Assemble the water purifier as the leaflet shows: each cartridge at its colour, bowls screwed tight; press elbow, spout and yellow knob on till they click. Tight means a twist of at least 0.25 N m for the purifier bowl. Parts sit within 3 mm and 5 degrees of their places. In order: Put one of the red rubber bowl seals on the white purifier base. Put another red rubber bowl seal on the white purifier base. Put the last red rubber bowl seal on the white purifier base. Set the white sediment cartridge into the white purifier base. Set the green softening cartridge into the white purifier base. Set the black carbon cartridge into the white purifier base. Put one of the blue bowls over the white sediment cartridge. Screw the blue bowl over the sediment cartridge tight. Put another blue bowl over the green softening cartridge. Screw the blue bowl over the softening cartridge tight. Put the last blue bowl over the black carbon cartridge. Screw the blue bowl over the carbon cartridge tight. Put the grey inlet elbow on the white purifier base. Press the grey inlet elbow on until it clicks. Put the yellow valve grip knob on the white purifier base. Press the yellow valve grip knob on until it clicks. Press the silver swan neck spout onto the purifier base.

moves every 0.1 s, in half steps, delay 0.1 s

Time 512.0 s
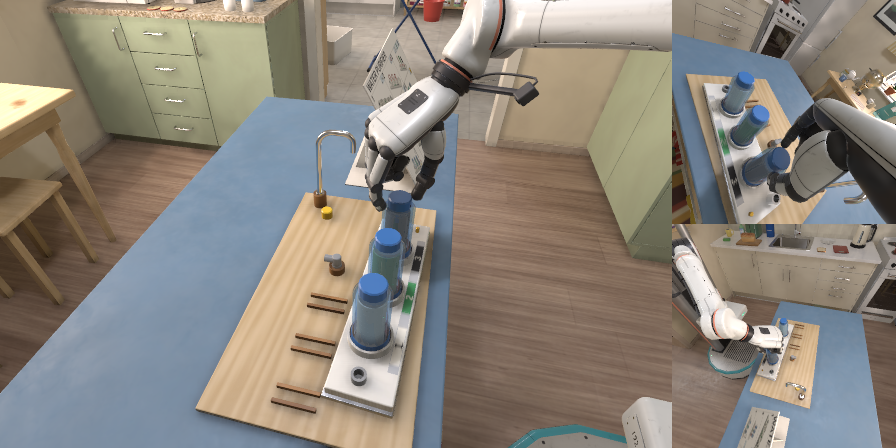C541 R527608389499600501409500458031t521530676i522603678m509562605r486557594l470556584e615530323

hold
Rt500501500
Rt500504500i500496500
hold
Rt500504500i500496500
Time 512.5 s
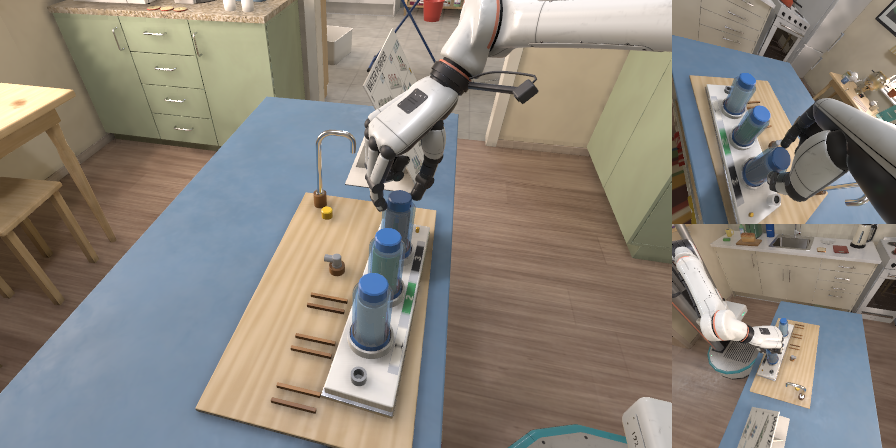C541 R527608389499600500409499458026t522534676i522600678m509562605r486557594l470556584e615530324

Rt500503500i500496500
Rt500503500
Rt499503500i499496500
Rt499499500i499496500
Rt500501500i500499500
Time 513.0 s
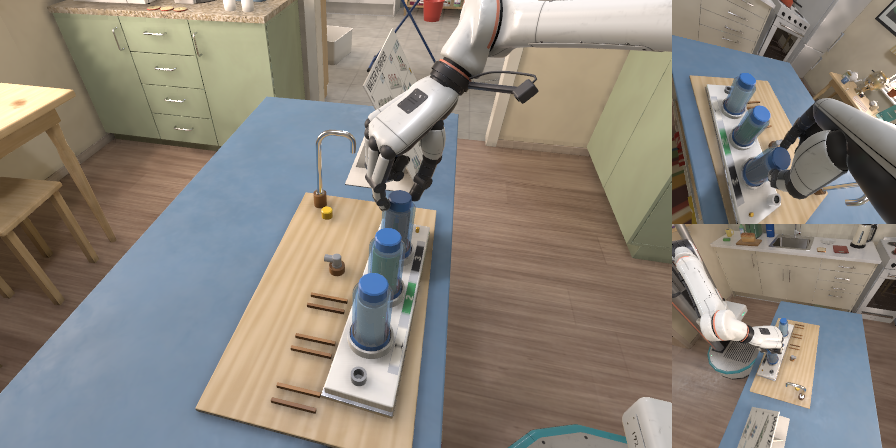C541 R527608389499600500409499458022t521536677i522596678m509562605r486557594l470556584e615530324

Rt501506499i501496499m500500499r500500499l500500499
Rt501511498i501491498m500500495r500500496l500500496
Rt501513497i501489497l501500496
Rm500500495r500500496l501501496
R501498498500526500500i501488497m500500496r500500496l501501496
R501498498500560500500t500512498m500500496r500500496
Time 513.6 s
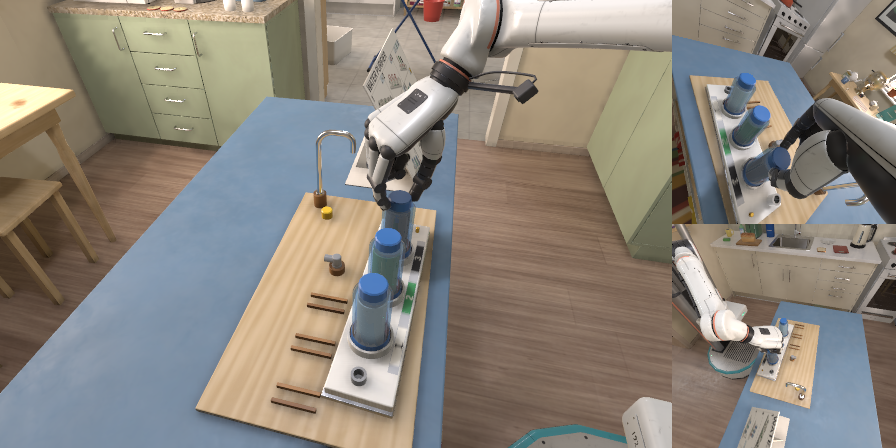C541 R527608389500600500408500460020t522537676i522595678m509562599r486557589l470556579e616529322

R501498498502574501500i501489498m500500496r500501496l500501497
R501498498502572501500m500500496r500501496l500501497
R501498498502568501500t502513497m500500496r500501496l500501497
R501498498503560502500m500501496r499501497l500501497
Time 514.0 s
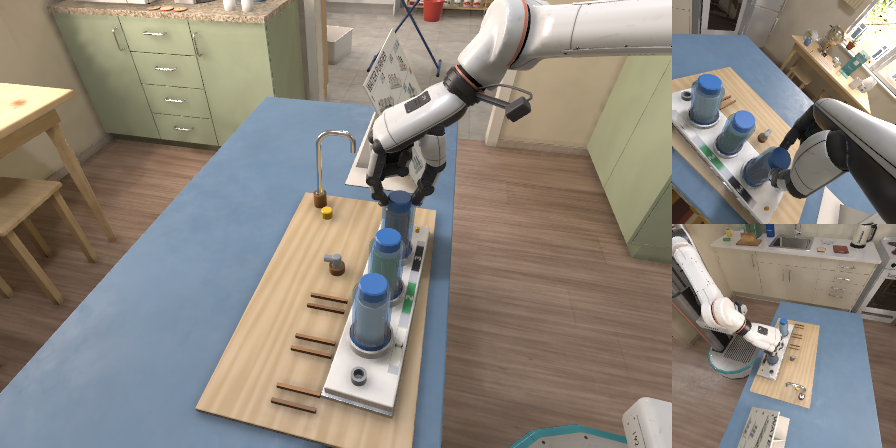C541 R527608389501600499401501512020t520537677i522595678m509562593r486557583l470558575e624523309

R501498498503554502500
R501498498502550501500m500502498r499502498l500501499
R501498498503548499500
R501498498503548499500
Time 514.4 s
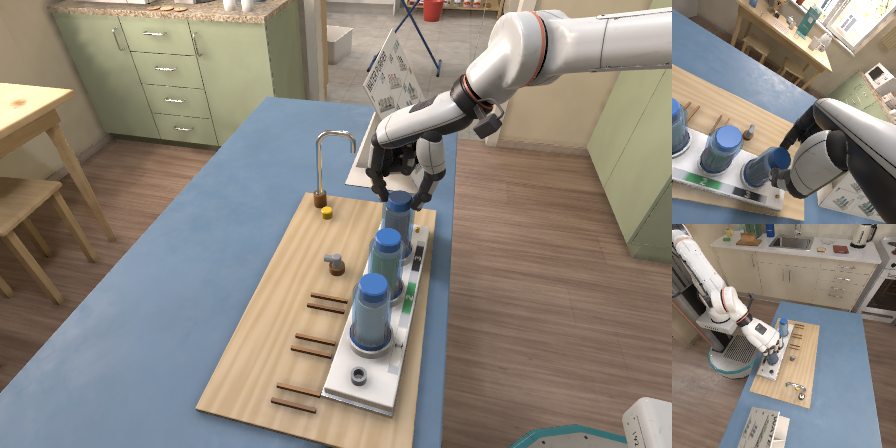C541 R527608389500600499414500551021t520538676i521595678m509564590r486559580l469559573e627521302

R501498498503548499500r500502499
R501498498503546499500
R499498497501544498500
R499498497501548498500
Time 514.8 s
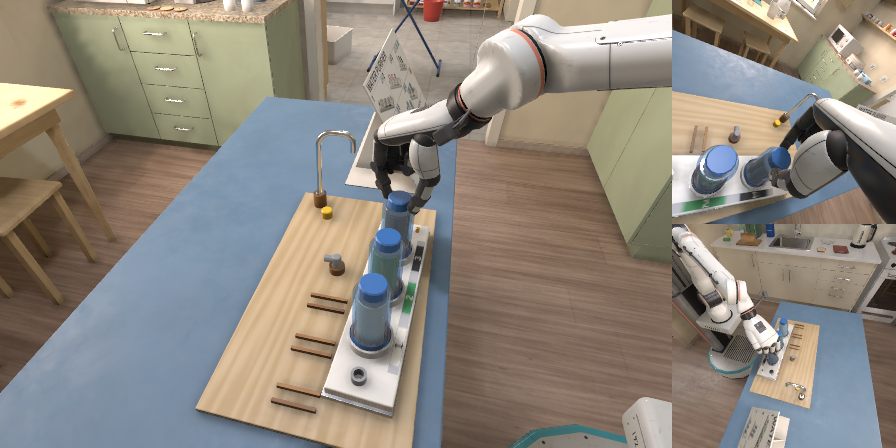C541 R527608388499600499437500578021t520538676i521595678m509564589r486561580l469559572e628520299

R501498498501554498500
R500498500501558498500
R500498500501568498500
R500498500501580498500
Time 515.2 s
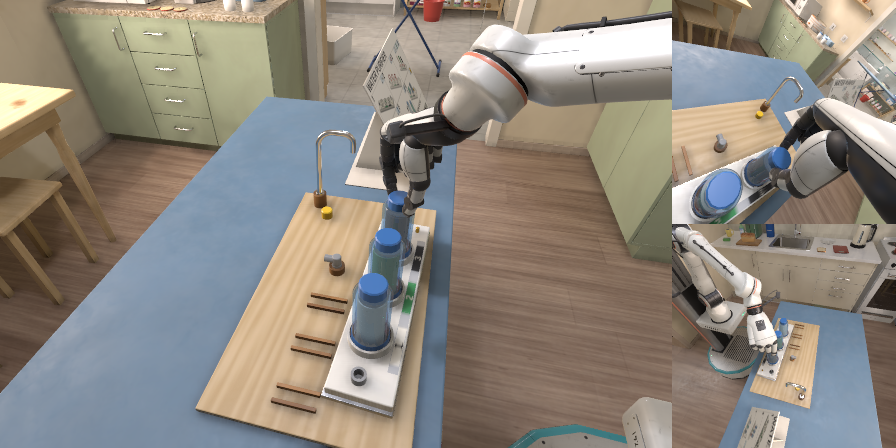C541 R527608388499600499475500597021t520538676i521595678m509564589r486561580l469559572e623521300

R500498500499586497500t504512497
R500498500499588497500
R500498500499588497500
R498498499498586496500
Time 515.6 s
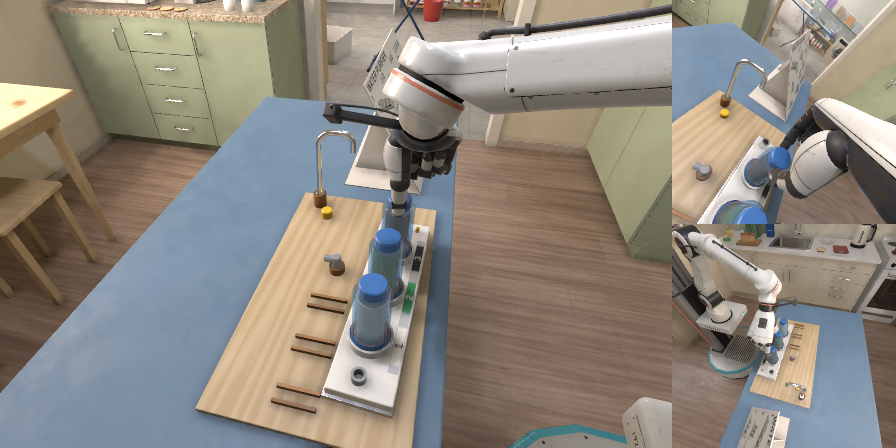C541 R527608388498600501539500592021t521537676i521595678m509564589r486561580l469559572e608527307

R498498499498580496500
R500498500497574498500
R500496500498570499500
R502496501498566499500
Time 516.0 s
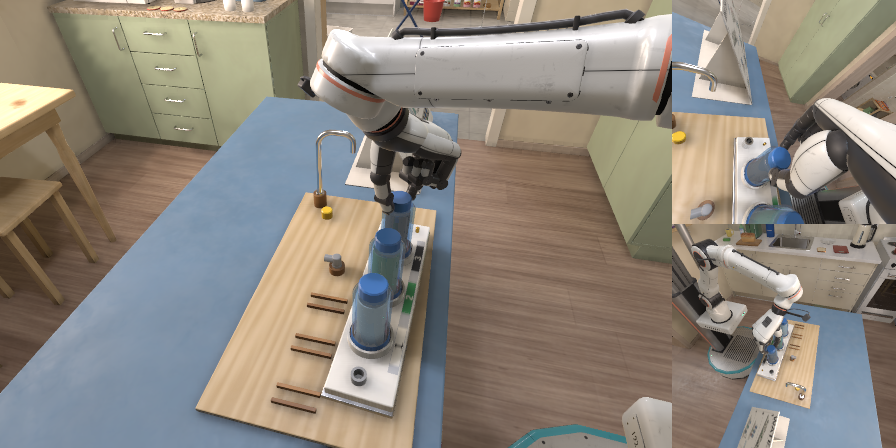C541 R527608388499600501584500555021t521538676i521595678m509564589r486561580l469559572e592538316

R500498500498554499500
R500498500497528501500
hold
hold
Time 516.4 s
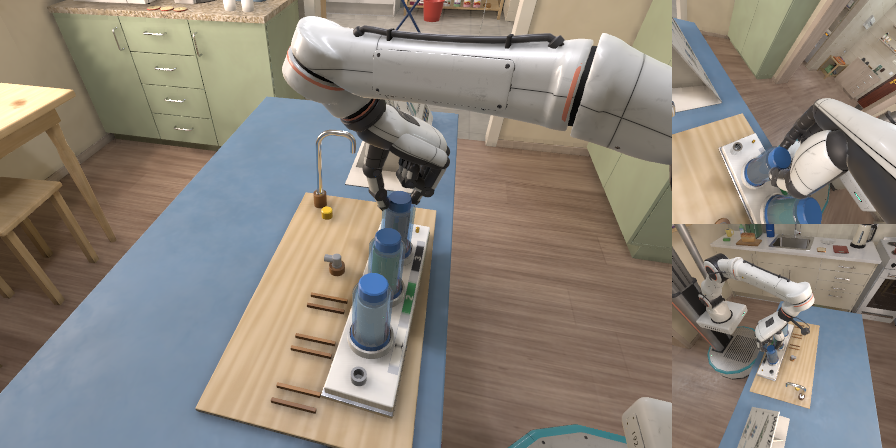C541 R527608388500600501597500526021t521538676i521596678m509564589r486561580l469559572e586545321

R500496500498504499500t502510498i501490497
R500496500498506499500t501504499i501496499
R499498502499502502500t500499500i500501500
R502500501499492502500
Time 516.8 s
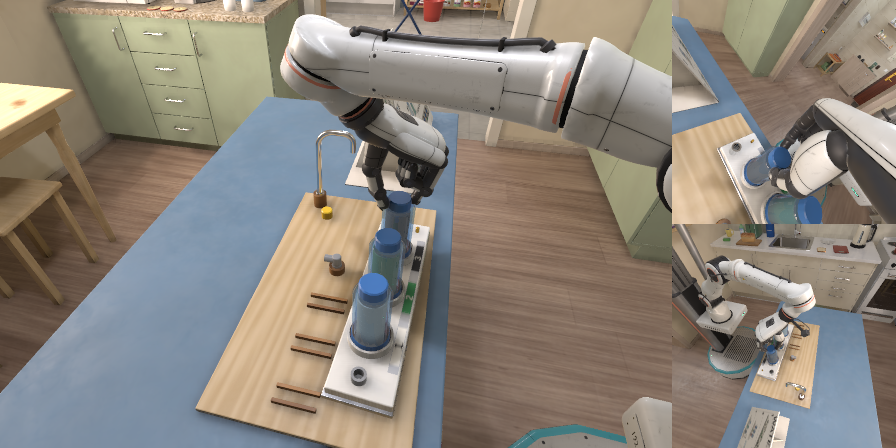C541 R527608388500600500597500524021t521538676i521597678m509564589r486561580l469559572e585546322

R503500502500468500500t500498500i500501500
R503500499500446500500t500497500i500501500
R502498497502436501500t500495500i500504500m500500501r500500501l500500501
R502496497502430501500t500494500i500504500m500498507r500498506l500500504
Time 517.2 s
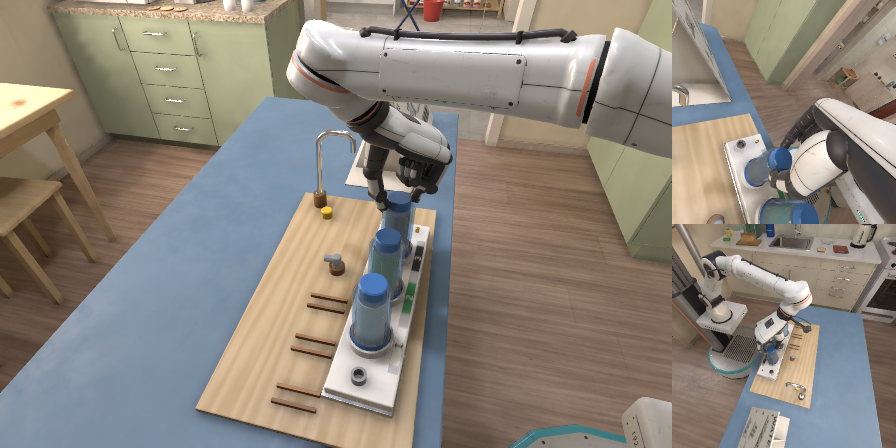C541 R527609389501600499587500550026t521535676i521599678m509564589r486561580l469559572e592537316

R499496497502426501500t500496500m500499508r500498505l500499505
R501496498503422502500m500500508r500498509l501497508
R502496497502416504500m500500508l501498505
R504496498501412503500m500498506r500499506
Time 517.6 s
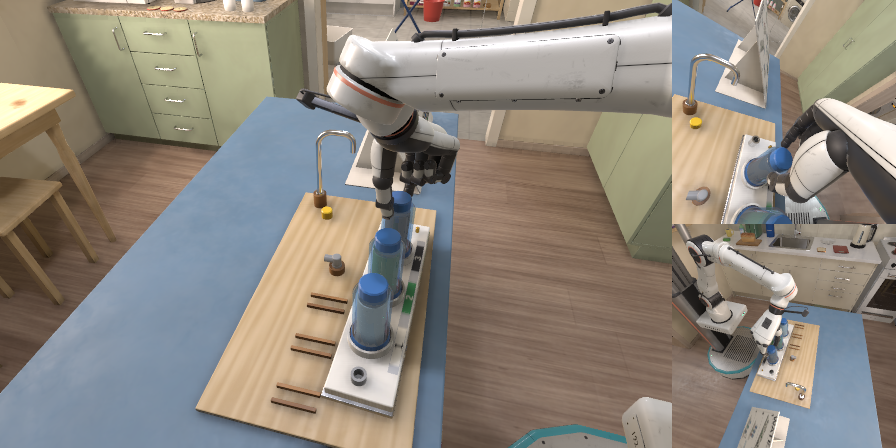C541 R527609389501600500545500589031t521530676i521603678m509563599r486558589l469557580e608527306

R503496499501408503500m499499505r500500503l500500502
R503496499502406504500r500500502
R505494499502418504500l501500502
R505496499502434504500r500499501l501499501
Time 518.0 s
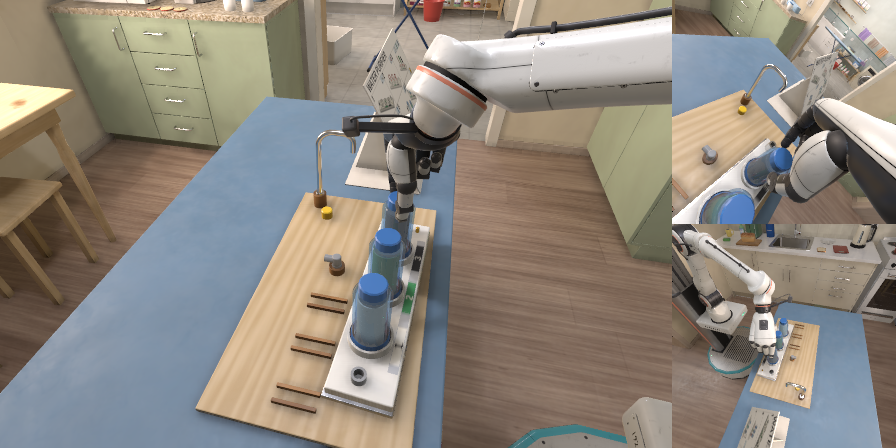C541 R527609389501600499478501598031t521530676i521603678m509562605r486558593l469556583e623521300

R503496499501442503500l501499501
R502496501501448503500
R503498502501452503500l500500501
R503498502501454503500
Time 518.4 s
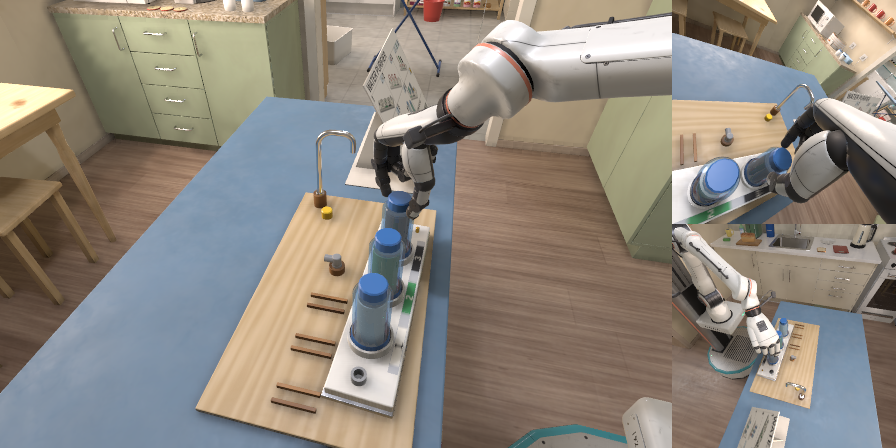C541 R527608388501600500439501579031t521530676i521603678m509562605r486557594l470555584e627521299

R502498501499454502500
R502498501499454502500
R502498501499454502500
R503498499499452502500
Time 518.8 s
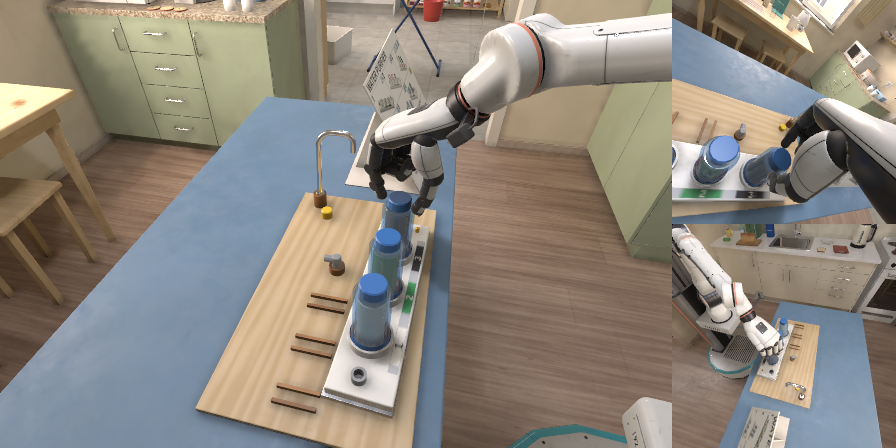C541 R527608389501600501415501553031t521530676i521603678m509562605r486557594l469556585e627521302

R503500499499450502500
R502498501499446502500
R500500500497440501500
R500500500497436501500
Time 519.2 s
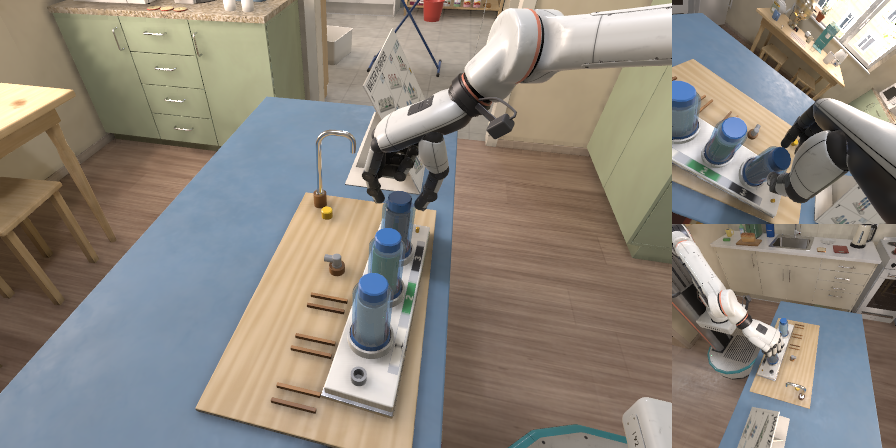C541 R527608389500600502401500517031t521530676i521603678m509562605r486557594l469556585e623523309

R500500500497430501500
R503498499496422500500
R503500499497438498500
R502500501497472498500
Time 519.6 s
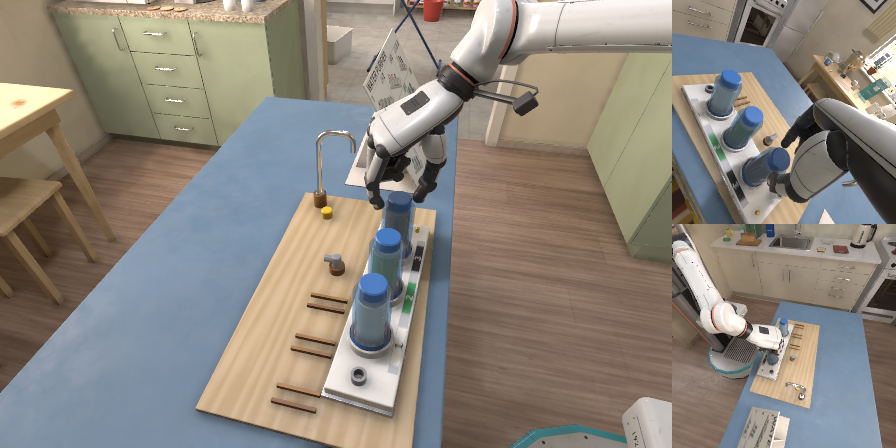C541 R527608389499600501407500464031t521530676i521603678m509562605r486557594l469556585e616529322

hold
hold
Ri500499500
Rt500504501i500494500
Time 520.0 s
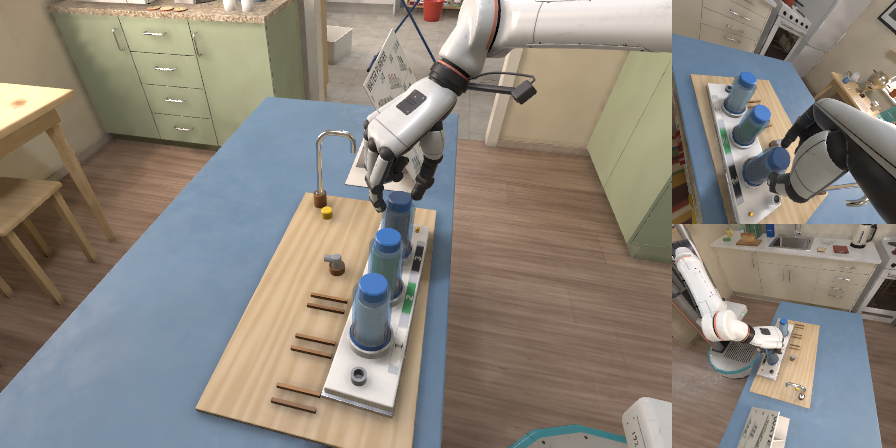C541 R527608389500600500410500457031t521530676i521603678m509562605r486557594l469556585e615530324

hold
Rt500504500i500494500
Rt500505500i500494500
Rt500505500i500494500
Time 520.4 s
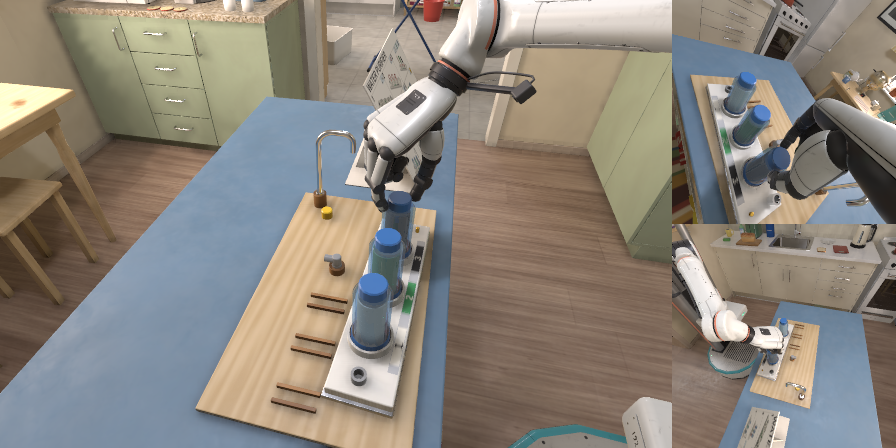C541 R527608389500600500409500458024t521534677i522597678m509562605r486557594l469556585e615530324

Rt500505500i500498500
Rt500503499i500494499l501500499
Rt501508498i501490497m500500496r500501496l501500497
Rt501512497i502485496r500500496l501501496
Rm500500495r500500496l501501496
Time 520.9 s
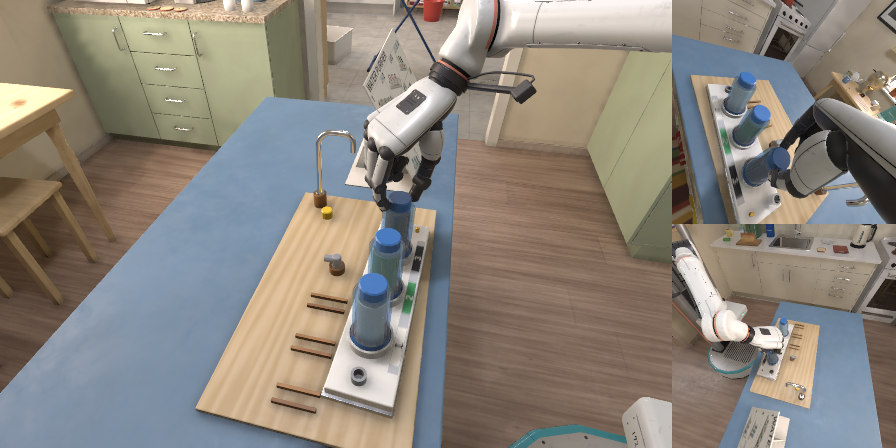C541 R527608389500600500409500458020t521537677i522595678m509562603r486557591l470556582e614530324

R501498498502524501500t501513497i501486497m500500495r500500496l501501496
R501498498500558500500r500500496
R504498498499574502500m500500496r500501496l500501497
R504498498501572503500m500500496r500501496l500501497
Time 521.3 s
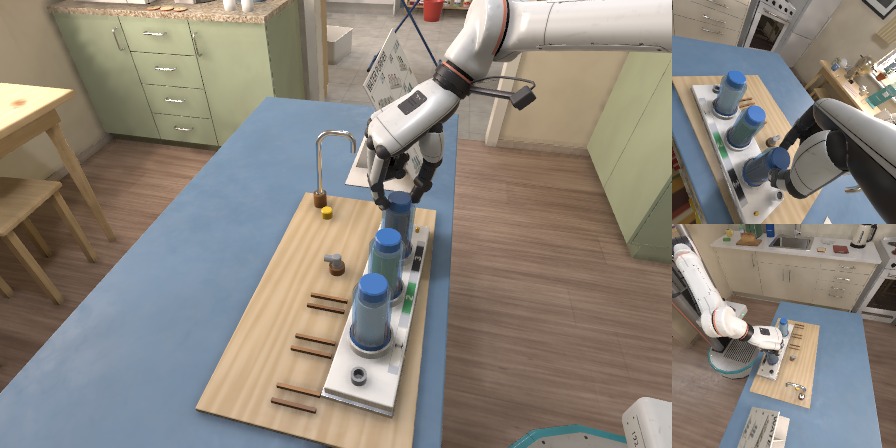C541 R527608389501600499401501484020t521536677i521594678m509562597r486557586l470557578e620525316

R502498497503568502500m500500496r500501496l500501497
R502498497504562500500m500500496r499501496l500501497
R502498497503556499500
R501498498502550501500m500501497r499502498l500501498
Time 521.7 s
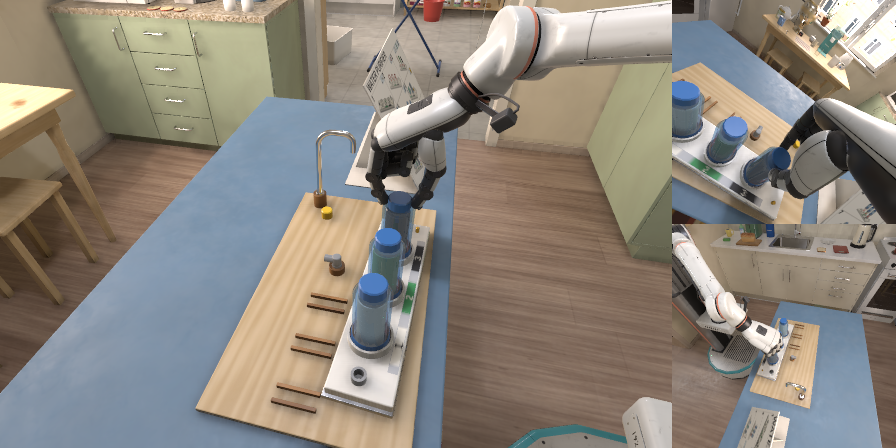C541 R527608389500600499406501534020t520537677i521594678m509562591r486558581l469559574e626522305

R501498498502548501500
R501498498503548499500
R499498497503546499500m500501499r500502499
R499498497503544499500
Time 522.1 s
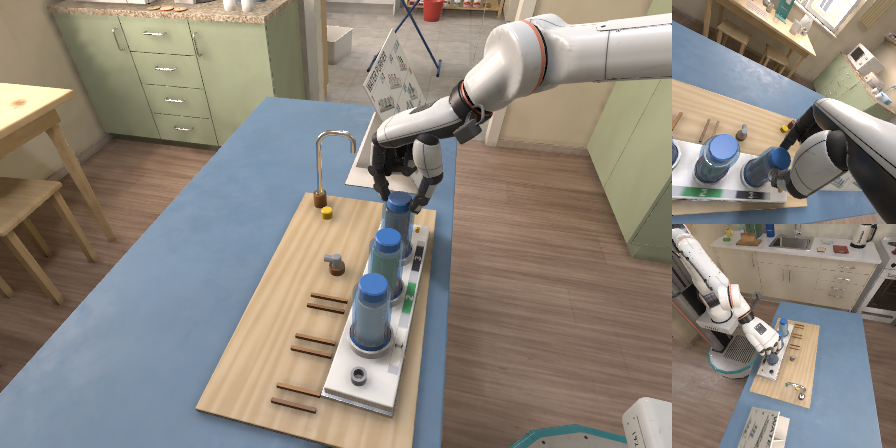C541 R527608389500600499424500565021t520537677i521594678m509563589r486560580l469560572e628521300

R499498497501546498500
R499498497501550498500
R499498497501554498500
R499498497501556498500
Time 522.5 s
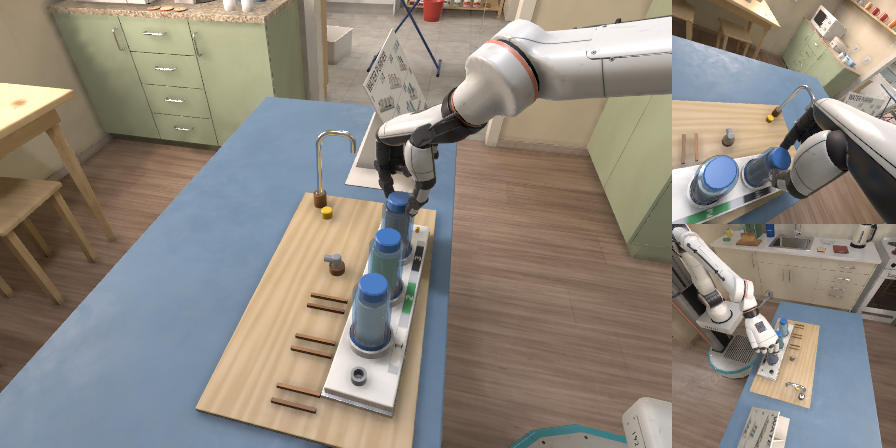C541 R527608389499600499453500588021t520537676i521594678m509564588r486561579l469560572e626521299

R499498497501564498500
R499498497501578498500
R498498499501588498500
R498498499499590497500
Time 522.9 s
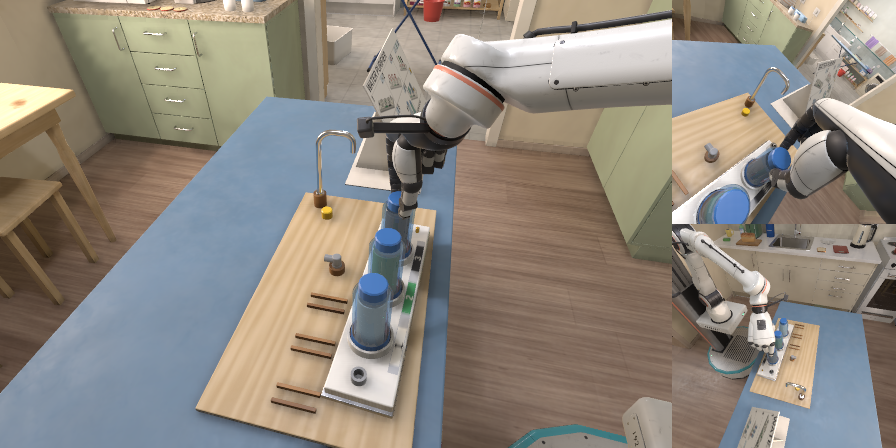C541 R527608389499600500504500600021t520537676i521594678m509564588r486561579l469560572e617523303

R498496499499588497500
R498496499498584496500
R498498499497578498500
R497498501498574499500t504513497
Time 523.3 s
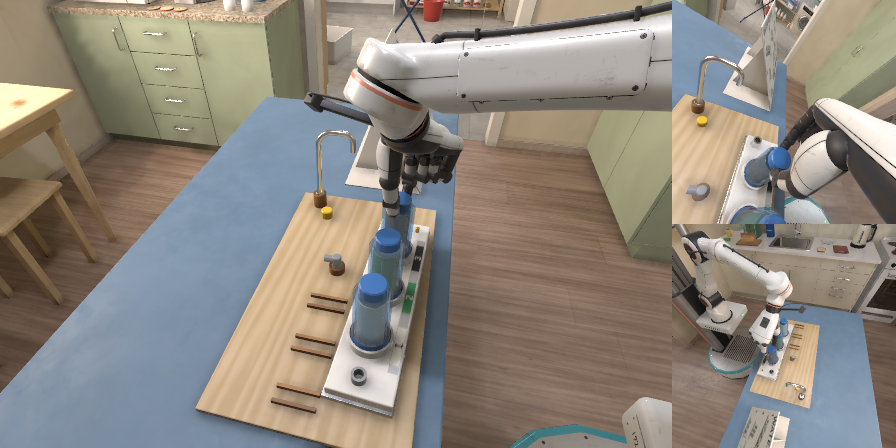C541 R527608389499600501565500576021t519537676i521595678m509564588r486561579l469560572e599532311

R498496499498570499500
R498496499498568499500
R499496502498558499500
R499496502497532501500
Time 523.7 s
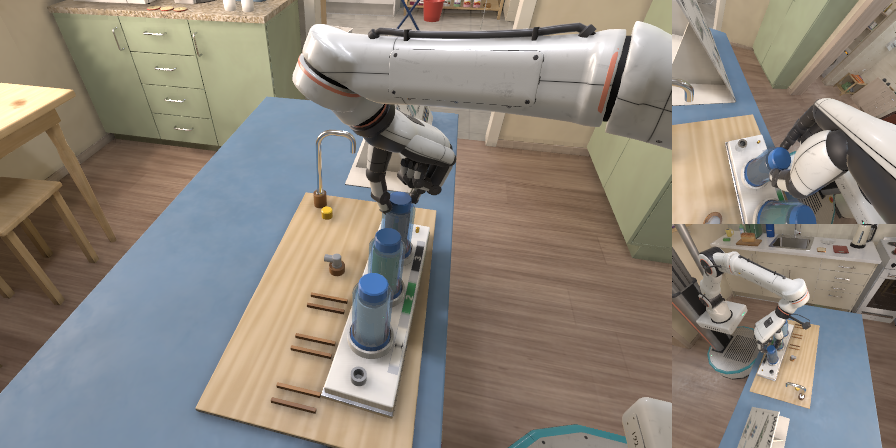C541 R527608388500600501594500534021t520537676i521595679m509564588r486561579l469560572e586544320

hold
R500496500
hold
R501498498500500500500
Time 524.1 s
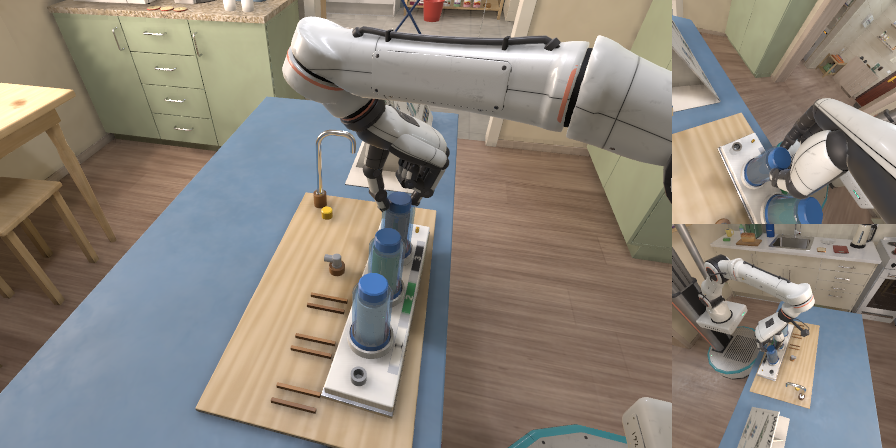C541 R527609388500600500597500526021t520538676i521595679m509564588r486561579l469560572e585545321

hold
hold
R502498501
R503498499500500500500
hold
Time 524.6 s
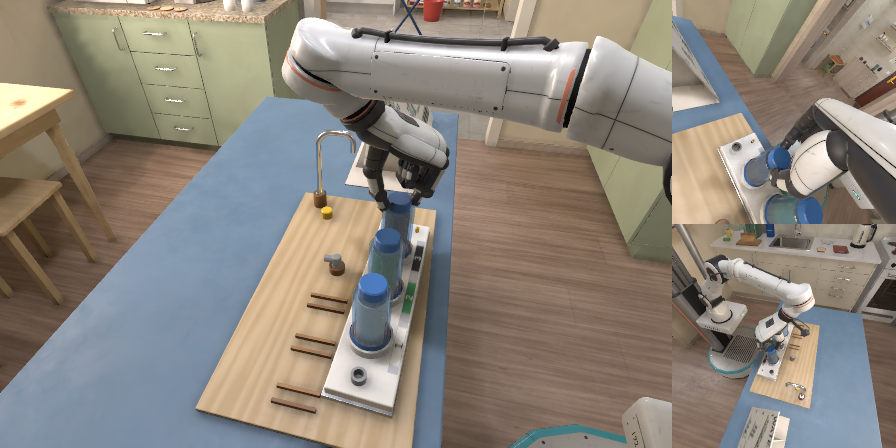C541 R527609388501600500597499526021t521537676i521595679m509564588r486561579l469560572e585545321

hold
hold
R500496500499504502500t502511498i502488497
R499496502499506502500t501504499i501495499
R499498502499502502500t500499500i500501500
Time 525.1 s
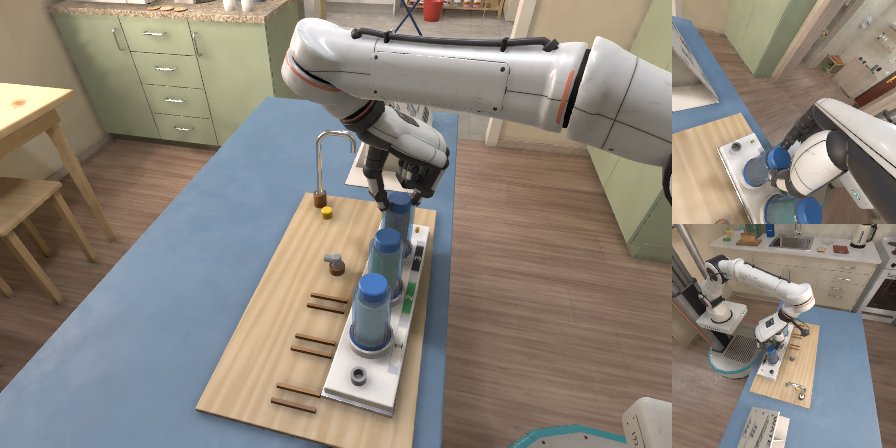C541 R527609388500600500597500524021t521537676i521595679m509564588r486561579l469560572e585546322

R499498502500492500500r501500500l499500500
R500498500502470501500t501498500i500501500
R501498498502448501500t501497500i500501500
R502496497501436503500t500495500i500504500m500500501r499500501l501500501
